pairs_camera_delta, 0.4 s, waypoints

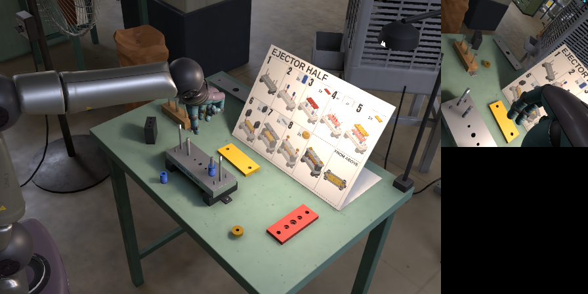R -49 -60 1158, -1 74 67, 34 -63 70, 38, tips 15 20 124, 24 73 125, 6 74 126, -10 41 63, -22 39 58. Base. Camera 918, 0 -77 -64

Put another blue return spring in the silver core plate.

position x=-43 y=-21 z=-5 rotation rx=-0.6 ry=+27.1 rz=+22.2 grip=+1 thumb thumb_x=+0 thumb_y=+0 thumb_z=+0 index index_x=+0 index_y=+0 index_z=+0 middle middle_x=+0 middle_y=+0 middle_z=+0 ring ring_x=+0 ring_y=+0 ring_z=+2 little little_x=+1 little_y=+0 little_z=+1
